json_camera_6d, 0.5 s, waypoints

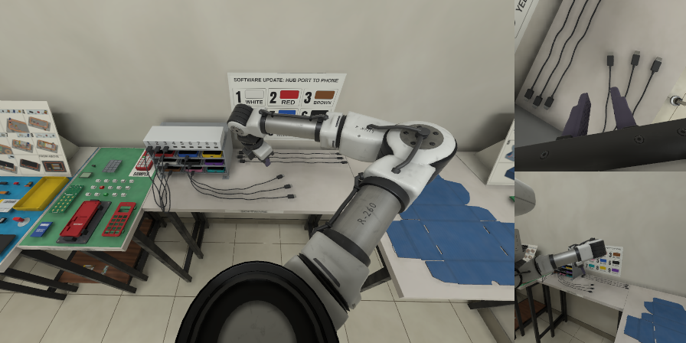R 24 -42 687, 28 42 86, 64 59 -49, 30. Base. Head 0 49. Camera 618, 0 -66 -75
{"arm": {"position": [0.024, -0.042, 0.687], "rotation": [0.718, -0.689, 0.098, 0.636, 0.592, -0.494], "gripper": 0.030}, "base": [0.000, 0.000, 0.000], "head": [-0.002, 0.850]}

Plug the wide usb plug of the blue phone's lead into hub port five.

{"arm": {"position": [0.108, -0.011, 0.748], "rotation": [0.877, -0.480, -0.021, 0.374, 0.710, -0.597], "gripper": 0.030}, "base": [0.000, 0.000, 0.000], "head": [-0.004, 0.850]}
